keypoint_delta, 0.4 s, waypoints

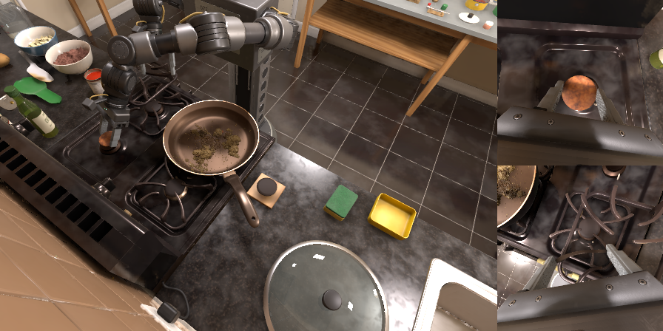R -308 631 795, 1 89 -46, -100 1 1, 95. L -440 691 538, -40 83 -38, -69 1 73, 61. Camera 743, 2 85 53, 100 -3 0

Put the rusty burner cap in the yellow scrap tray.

R502498501483502500512499499 L610433475520494452522495497
